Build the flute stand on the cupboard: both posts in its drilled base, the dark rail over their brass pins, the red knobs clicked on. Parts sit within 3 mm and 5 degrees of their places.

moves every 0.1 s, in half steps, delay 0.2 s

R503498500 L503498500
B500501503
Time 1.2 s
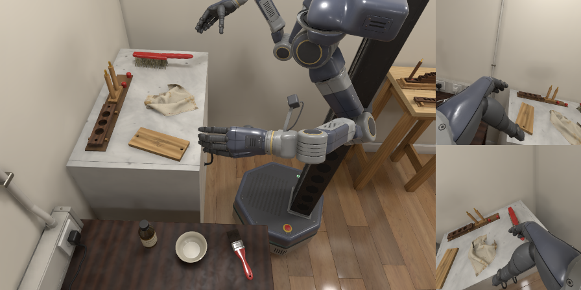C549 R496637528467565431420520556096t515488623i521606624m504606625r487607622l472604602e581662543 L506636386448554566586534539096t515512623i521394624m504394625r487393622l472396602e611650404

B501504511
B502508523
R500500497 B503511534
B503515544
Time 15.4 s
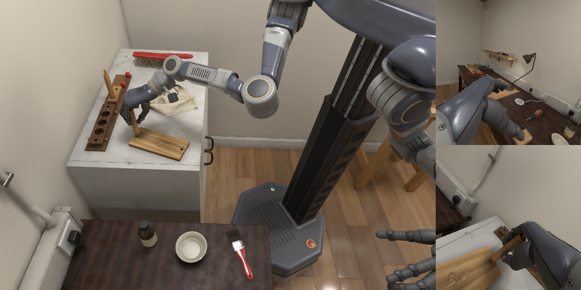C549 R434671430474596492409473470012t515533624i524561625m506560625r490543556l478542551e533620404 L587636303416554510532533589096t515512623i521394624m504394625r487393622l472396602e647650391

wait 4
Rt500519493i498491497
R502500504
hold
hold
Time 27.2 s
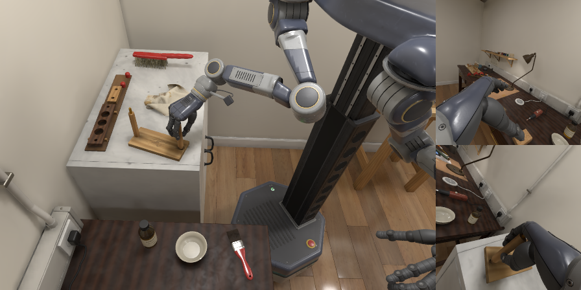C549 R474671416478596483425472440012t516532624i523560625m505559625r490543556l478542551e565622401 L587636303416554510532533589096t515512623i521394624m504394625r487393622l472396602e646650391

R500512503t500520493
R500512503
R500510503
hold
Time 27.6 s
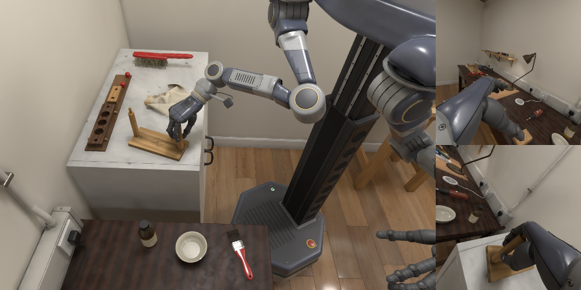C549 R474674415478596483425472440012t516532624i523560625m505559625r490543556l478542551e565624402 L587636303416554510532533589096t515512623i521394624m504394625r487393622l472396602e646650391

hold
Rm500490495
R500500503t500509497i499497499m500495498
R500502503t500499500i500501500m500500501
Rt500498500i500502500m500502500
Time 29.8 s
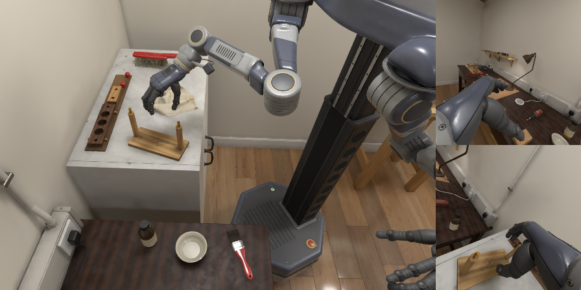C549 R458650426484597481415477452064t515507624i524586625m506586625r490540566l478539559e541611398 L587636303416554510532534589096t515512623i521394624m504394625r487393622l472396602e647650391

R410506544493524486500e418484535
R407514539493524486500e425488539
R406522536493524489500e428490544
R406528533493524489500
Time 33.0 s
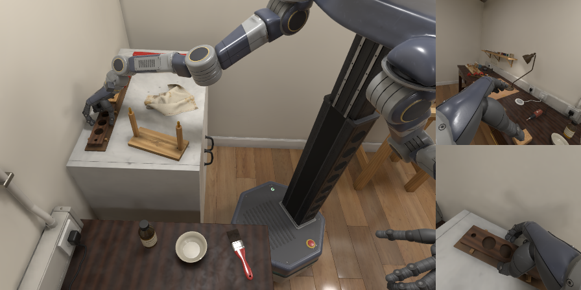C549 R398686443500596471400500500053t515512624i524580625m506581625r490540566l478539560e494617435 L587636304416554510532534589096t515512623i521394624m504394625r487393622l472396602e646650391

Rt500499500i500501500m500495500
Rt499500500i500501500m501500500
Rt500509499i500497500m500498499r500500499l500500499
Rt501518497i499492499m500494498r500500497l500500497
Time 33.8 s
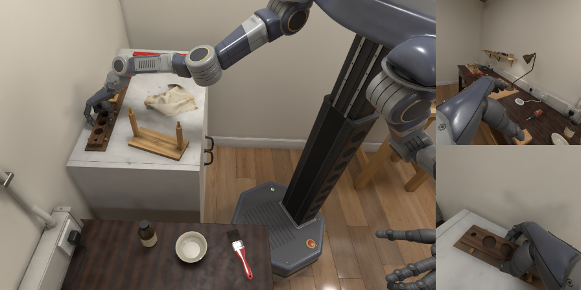C549 R398687443500596471400500500045t515517624i523576625m506577625r490540563l479539557e494618435 L587636304416554510532534589096t515512623i521394624m504394625r487393622l472396602e646650391

R506446500500524500500r500500497l500500498
R511446499500530500500t501522496l500500498
R515444497500534500500m500490498r500501497l500500498
R518446497500536500500
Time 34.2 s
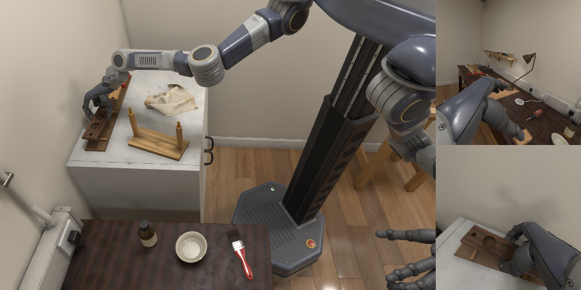C549 R399678443496596471401500513045t515516624i523576625m506576625r490540560l479540554e496614429 L587636304416554510532534589096t515512623i521394624m504394625r487393622l472396602e646650391

R522450495500536500500r500501498l500501498e535478453
R526452494500536500500e535478456
R531456492498536499500m500489497r499501498
R532458490500536497500
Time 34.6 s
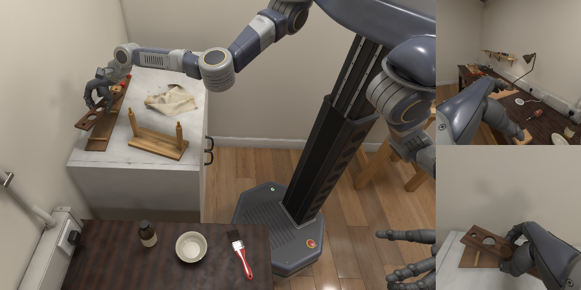C549 R403667442488596473408500540045t515516624i523576625m506576625r490541557l479540552e503610419 L587636304416554510532533589096t515512623i521394624m504394625r487393622l472396602e646650391

R536460489501536498500
R539462488500534500500
R542466488500534500500
R543468487498536499500e539498476
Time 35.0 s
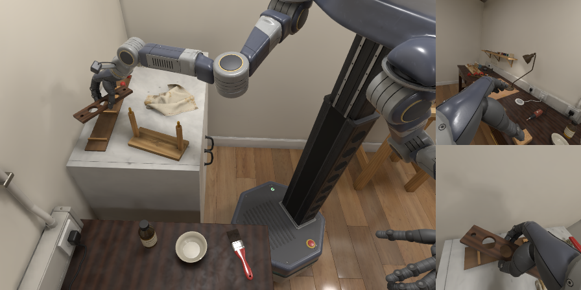C549 R410658440482596477422500563045t515516624i523576625m506576625r490542556l478541551e512607410 L587636304416554510532534589096t515512623i521394624m504394625r487393622l472396602e646650391

R544472485498536499500e537498479
R546474486498536499500e537500481
R547476485500536500500
R548480483500536500500
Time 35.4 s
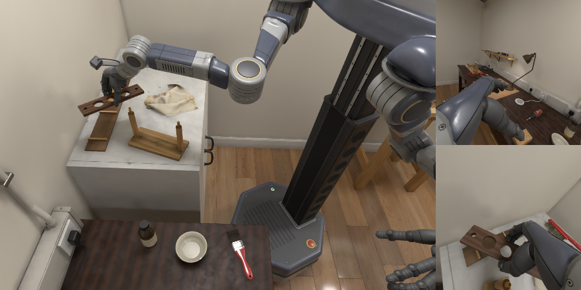C549 R419651436476596482442501582045t515516624i523576625m506576625r490542556l478541551e522607404 L587636303416554510532533589096t515512623i521394624m504394625r487393622l472396602e647650391

R548482483498536499500
R548484483498536499500
R548486483498536499500
R548490483500536497500e519494493
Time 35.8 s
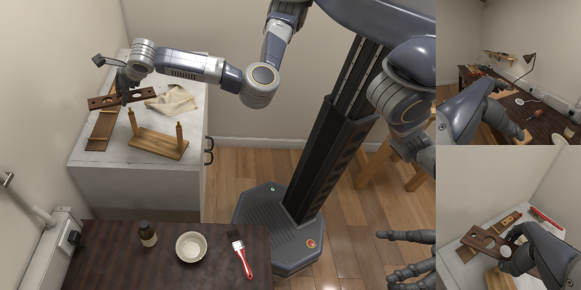C549 R429646433472595489467501594045t515516624i523576625m506576625r490542556l478541551e529609401 L587636303416554510532533589096t515512623i521394624m504394625r487393622l472396602e646650391

R550492482501534498500e521490491
R550494482500536500500e518498494
R551500480498536499500e514500496
R548506481498536499500e510500498
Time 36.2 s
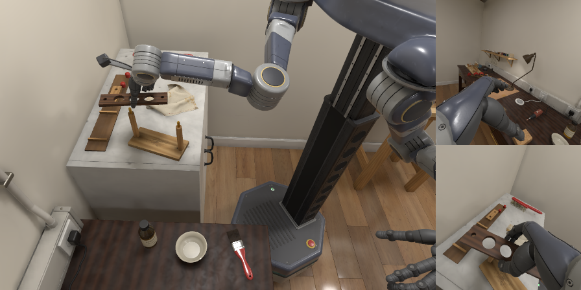C549 R440644428471596497494501600045t515516624i523576625m506576625r490542556l478541551e535608399 L587636303416554510532533589096t515512623i521394624m504394625r487393622l472396602e646650391

R544514482498534499500e507498498
R539524486498534499500
R525528490498528499500
R511528496500522500500
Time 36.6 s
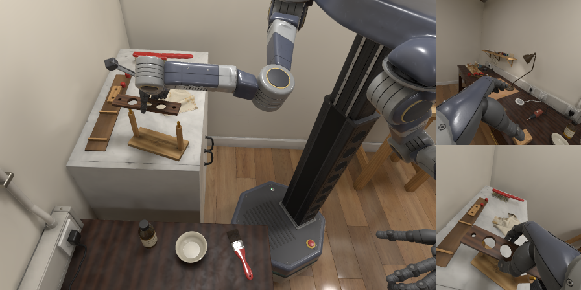C549 R450646424471596505521501598045t515516624i523576625m506576625r490542556l478541551e537609398 L587636303416554510532533589096t515512623i521394624m504394625r487393622l472396602e646650391

R504522501500512500500
R502516504
R502508504498500499500
hold
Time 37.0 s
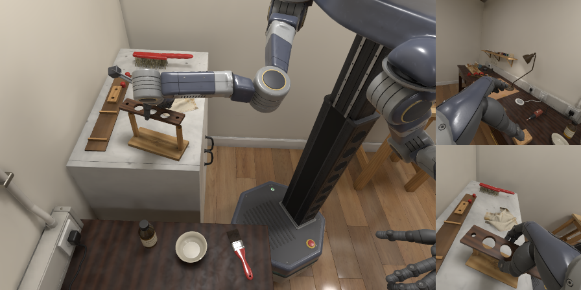C549 R453652423472596509534501594045t515516624i523576625m506576625r490542556l478541551e536610399 L587636303416554510532533589096t515512623i521394624m504394625r487393622l472396602e646650391

Rt503522496r500501500l500501500
hold
hold
hold
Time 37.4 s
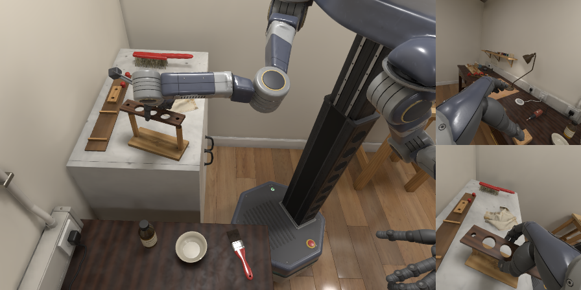C549 R453653423472596508534502594045t515516624i523576625m506576625r490542556l478542551e536611400 L587636303416554510532533589096t515512623i521394624m504394625r487393622l472396602e646650391

hold
hold
R500500503
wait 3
R503500505
R505500507t500522495
R506504505
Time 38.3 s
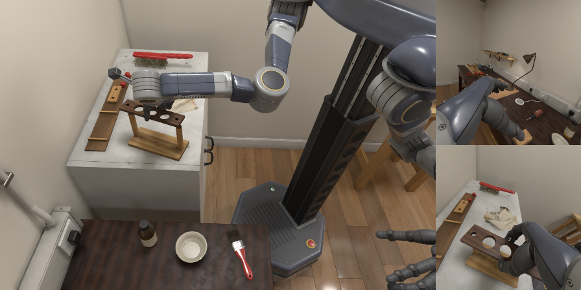C549 R453653423472596508534502594045t516516624i523576625m506576625r490543556l478542551e535611400 L587636303416554510532533589096t515512623i521394624m504394625r487393622l472396602e646650391

R505508504
R502510504
R500510503
R500510503
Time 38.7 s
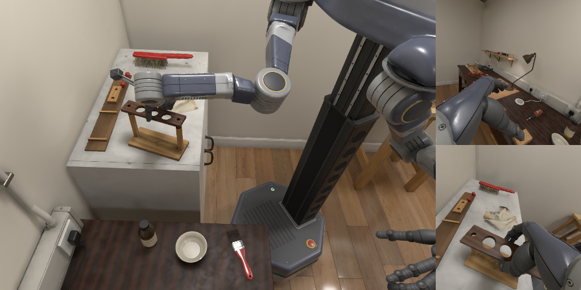C549 R453654423472596508534502594045t515516624i523576625m506576625r490543556l478542551e536612400 L587636303416554510532533589096t515512623i521394624m504394625r487393622l472396602e646650391

R500510503
R500510503
R500510503
R502510504
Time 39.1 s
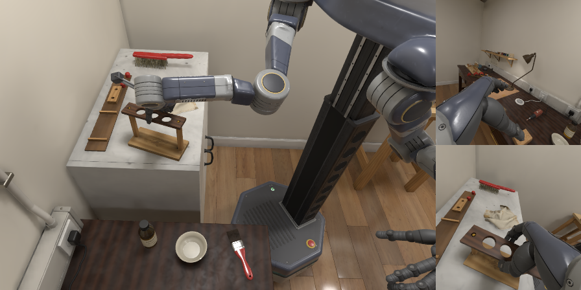C549 R453657423472596508534501594045t515516624i523576625m506576625r490543556l478542551e536613400 L587636303416554510532533589096t515512623i521394624m504394625r487393622l472396602e646650391

R502510504
R502508501
hold
hold
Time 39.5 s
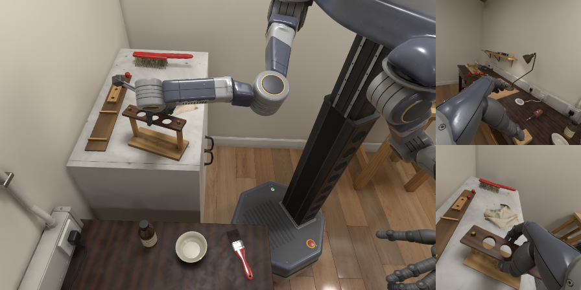C549 R453659423472596508534502594045t515516624i523576625m506576625r490543556l478542551e536614400 L587636303416554510532533589096t515512623i521394624m504394625r487393622l472396602e646650391

hold
R502500504t501511499i500494500m500494499
Rt501500500i500499500m500499500
R500502503t500499500i500501500m500501500
Rt500498500i500503500m500503500e501494498
R500500503t500497500i500504500m500504500
Rt500493500i500508500m500508500r500499502l500499501
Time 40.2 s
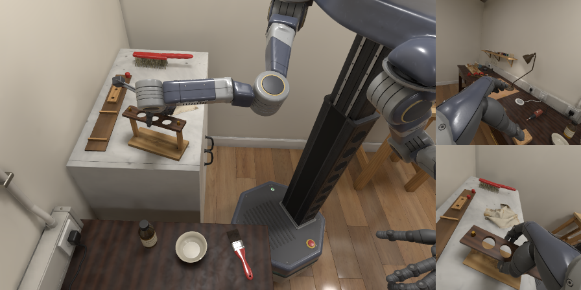C549 R453660423472596508534502594048t515514624i524576625m506576625r490543556l478542551e536615400 L587636303416554510532533589096t515512623i521394624m504394625r487393622l472396602e646650391

Ri500507500m500508500r500499504l501498505
Rt500496500i500505500m500505500r500499503l500499503
R502498504t500499500r500499506l501498503
R498478509500496500500l501498503
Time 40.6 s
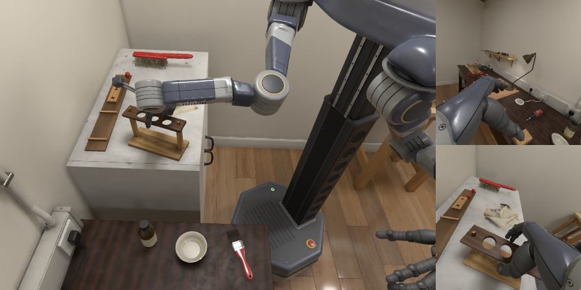C549 R453660423472596508534502594061t515508624i524584625m507584625r490542558l478541553e536614400 L587636303416554510532533589096t515512623i521394624m504394625r487393622l472396602e646650391

R494454516500492500500r500499505
R482452543502484501500r500500502
R468466575502476501500t500503500i500498500m500497500r500500502l500501502e493500502
R461482595502472501500t500512500i500489500m500489500e486502504
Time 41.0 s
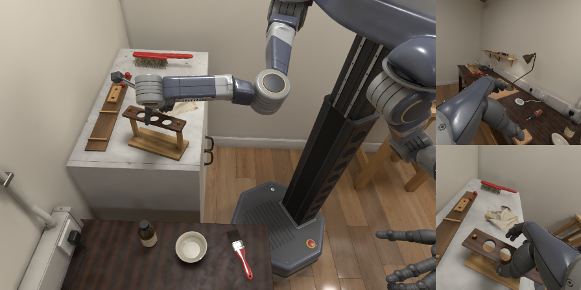C549 R453655425472596508531501595064t515507624i524586625m507586625r490540564l479538557e536612400 L587636303416554510532533589096t515512623i521394624m504394625r487393622l472396602e646650391

R458492598502470501500t500513500i500488500m500488500e481506507
R457498600503468503500t500507500i500493500m500493500e474510512
R455502599503470503500t500505499m500498499r500500499e466508516
R457506597503470503500t500499500i500498500m500498500r500500499e459504517
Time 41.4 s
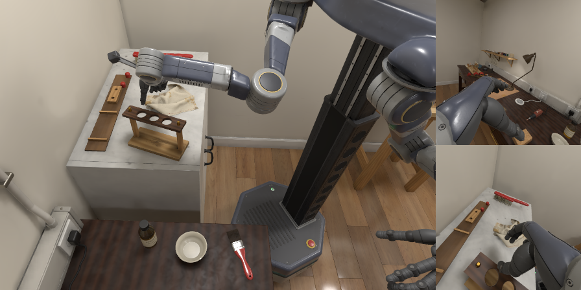C549 R444650443471596503511501599045t515516624i524577625m507577625r490540566l479539559e533613401 L587636304416554510532533589096t515512623i521394624m504394625r487393622l472396602e647650391

R458508598503470503500t500503500i500497500m500497500r500499500e453502521
R458510598503470503500t500505500i500496500m500497500r500500499e443496527
R457512597503470503500t500501500i500499500m500499500r500500501e439492532
R457514597503470503500t500503500i500498500m500498500r500501500e432490539
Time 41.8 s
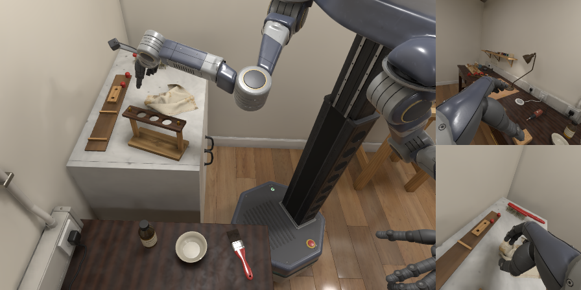C549 R435651464470595498488498599039t515519624i524573625m506573625r490540566l479539559e525613405 L587636303416554510532533589096t515512623i521394624m504394625r487393622l472396602e646650391

R457516597502470501500t500499500i500501500m500501500r500500501
R457520597502470501500m500501500
R455522596502468504500i500501500m500501500
R456526594502468504500e431500578
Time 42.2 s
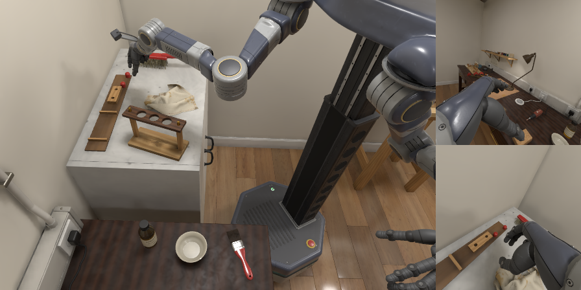C549 R425654484470595493465497594033t515523624i524571625m506571625r490540566l479539559e510611413 L587636304416554510532533589096t515512623i521394624m504394625r487393622l472396602e646650391

R459528594503470503500e436506587
R459534591502470501500e443514598
R459542588500470503500e450516605
R464550580500470503500e464520604
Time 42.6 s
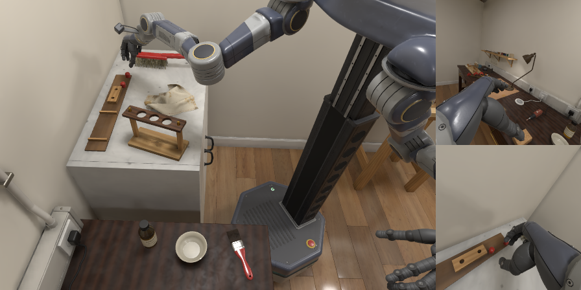C549 R416659505472595488445494583035t515522624i524572625m507572625r490540566l479539559e495611430 L587636304416554510532534589096t515512623i521394624m504394625r487393622l472396602e646650391

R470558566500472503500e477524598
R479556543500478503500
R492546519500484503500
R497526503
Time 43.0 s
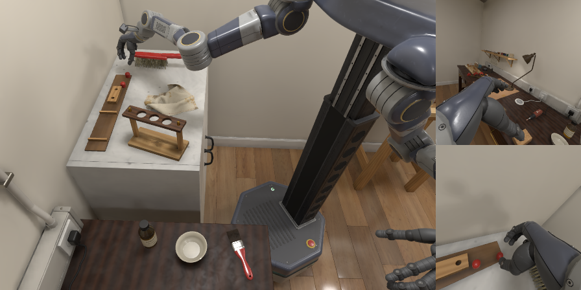C549 R408670522475595483428493569036t515522624i524572625m507572625r490540566l479539559e486615453 L587635304416554510532534589096t515512623i521394624m504394625r487393622l472396602e646650391

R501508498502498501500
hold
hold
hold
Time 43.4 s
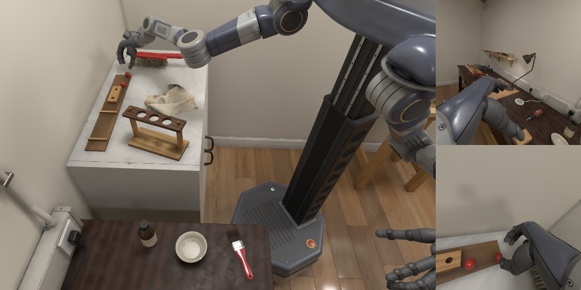C549 R406677525475595482423492563036t515522624i524572625m507572625r490540566l479539559e486619459 L587635304416554510532534589096t515512623i521394624m504394625r487393622l472396602e647650391

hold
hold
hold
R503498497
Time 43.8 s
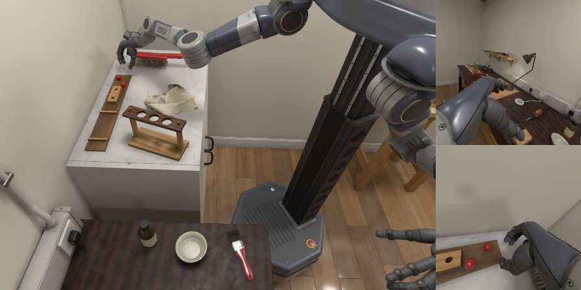C549 R406677525475595482423492563036t515522624i524572625m507572625r490540566l479539559e486619459 L587635304416554510532534589096t515512623i521394624m504394625r487393622l472396602e647650391

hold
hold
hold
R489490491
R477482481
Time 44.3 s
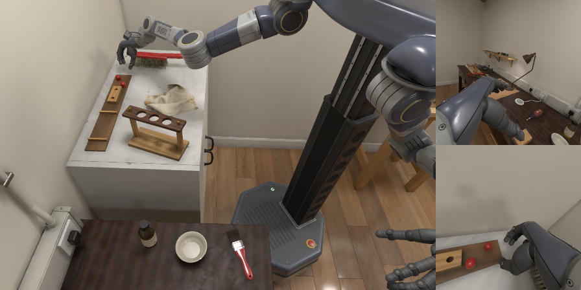C549 R406677525475595482423492563036t515522624i524572625m507572625r490540566l479539559e486619458 L587636304416554510532534589096t515512623i521394624m504394625r487393622l472396602e646650391

R470484474
R467496471
R474506481
R488512490
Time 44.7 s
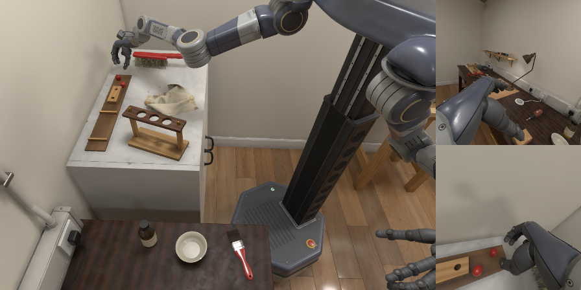C549 R401674520475595482423492563036t515522624i524572625m507572625r490540566l479539559e486617458 L587636304416554510532534589096t515512623i521394624m504394625r487393622l472396602e646650391

R497510497
hold
hold
hold
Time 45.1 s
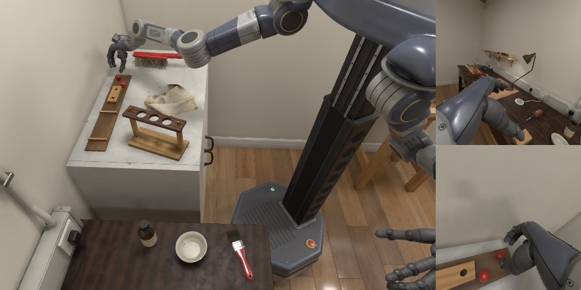C549 R398677518475595482423492563036t515522624i524572625m507572625r490540566l479539559e486618459 L587635304416554510532534589096t515512623i521394624m504394625r487393622l472396602e646650391

hold
R497514497
R493530496
R494538498e501508517
R498536499t500503500i500495500m500496500
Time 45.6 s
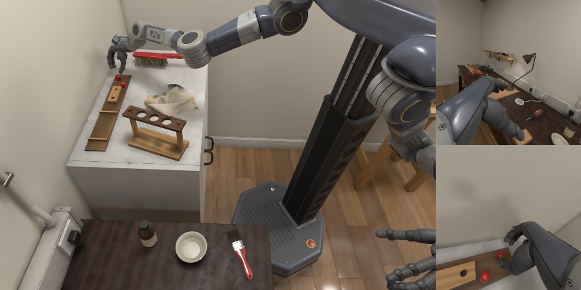C549 R397679518475595482423492563036t515522624i524572625m507572625r490540566l479539559e486619459 L587636304416554510532534589096t515512623i521394624m504394625r487393622l472396602e646650391

R503532500t500504500m500495500
R503524500t500504500i500495500m500495500
R501510498t500503500i500494500m500495500
R503502500t500503500i500495500m500495500
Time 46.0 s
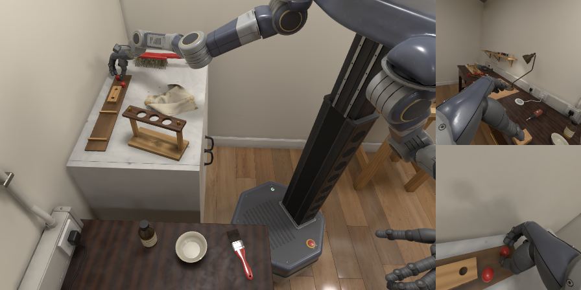C549 R396687518475595482423492563028t515525624i524568626m506568625r490540566l479539559e487621462 L587636304416554510532534589096t515512623i521394624m504394625r487393622l472396602e646650391

Rt500503500i500494500m500495500
Rt500503500i500494500m500495500
Rt500503500i500494500m500495500
Rt500499500i500499499m500495500
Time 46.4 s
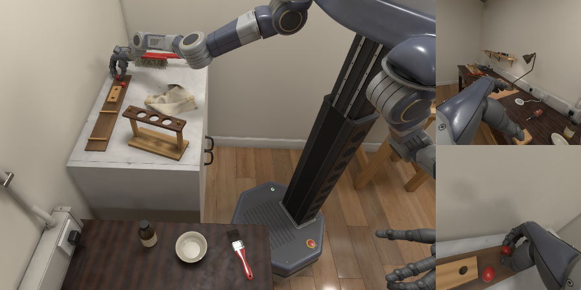C549 R396688517475595482423492563019t515528624i524561626m506562625r490540566l479539559e487622463 L587636304416554510532534589096t515512623i521394624m504394625r487393622l472396602e646650391

Rt500502500i499497499m500499500
Rt500508498i499496498m500498498r500500498l500500499
Rt501514497i499494499m499497498r500500497l501500497
Rt501515496i499493498m499495498r500500497
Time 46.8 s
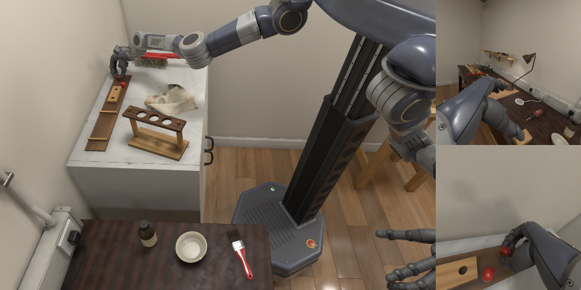C549 R396688517475595482423492563017t515527625i524559625m507559626r490540566l479539559e487622463 L587636304416554510532534589096t515512623i521394624m504394625r487393622l472396602e646650391

R503494500r500500497l501501497
R501470498i498492497m500494497r500500497
R502442494500498500500r500500497l500500498
R510422479500496500500r500500497l500500498
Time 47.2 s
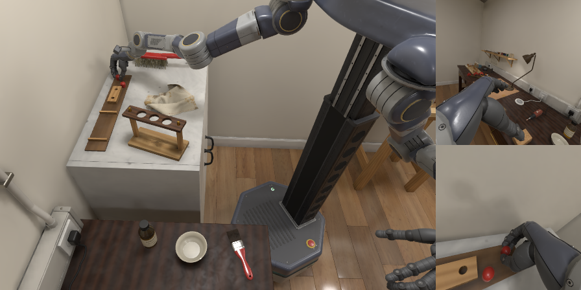C549 R396687517475595482423492563014t515530624i524558626m506559625r490540562l479540556e487622463 L587636304416554510532534589096t515512623i521394624m504394625r487393622l472396602e646650391

R518412463498496499500e497464442
R525416445498496499500r500501497l500501498e503462429
R530426434500496500500
R532436425500494500500
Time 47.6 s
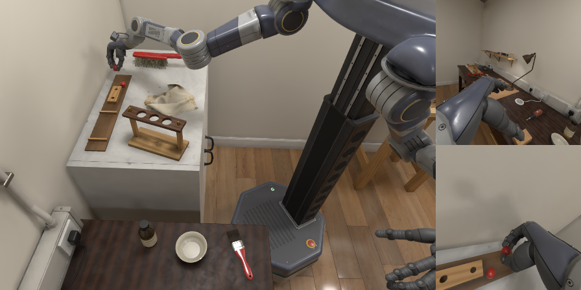C549 R399670512476595481421492561014t515529624i523558625m506559625r490540559l479540553e486616454 L587636304416554510532534589096t515512623i521394624m504394625r487393622l472396602e646650391

R536446420498494499500i499493498m500495498r499501499l500501498
R537454416500496497500e534478424
R539458415500496497500
R538462412498496499500r500501499
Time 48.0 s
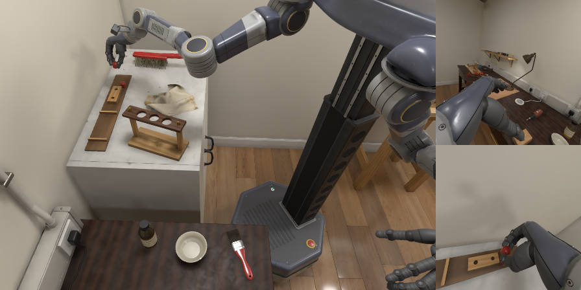C549 R406657495477595480419492558014t515529624i524558626m506559625r490541557l478541551e491611437 L587636304416554510532534589096t515512623i521394624m504394625r487393622l472396602e647650391

R538468412498496499500
R540472410500494497500e553486438
R540474410500494497500e560486438
R540478410e564490444
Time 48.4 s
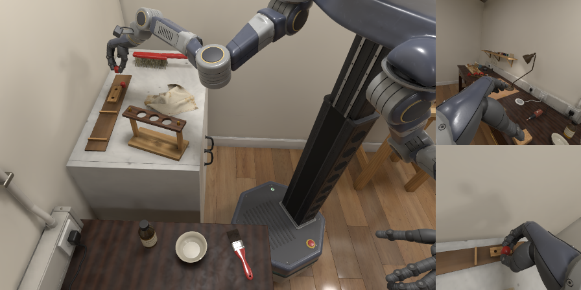C549 R414649475478595479417493556014t515529624i524558626m506559625r490542556l478542551e501609420 L587636304416554510532534589096t515512623i521394624m504394625r487393622l472396602e647650391

R540482410500496500500e567494449
R541486409500494500500e570496455
R541490409498494499500
R540498410
